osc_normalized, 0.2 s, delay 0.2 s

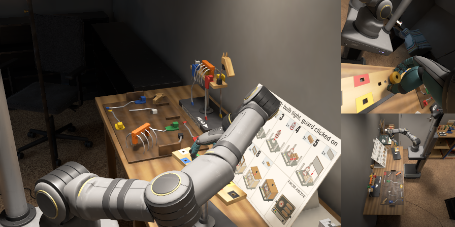R 402 33 207, -5 1 -100, -72 69 4, 36, tips 13 15 105, 20 64 105, 5 64 105. Base. Camera 39 -729 761, 30 85 -44, 94 -33 0

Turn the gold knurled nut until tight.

[-0.004, -0.002, 0.002, 0.012, -0.001, 0.119, 0.09, 0.000, 0.000, 0.000, 0.000, 0.000, 0.000, 0.000, 0.000, 0.000, 0.000, 0.000, 0.000]
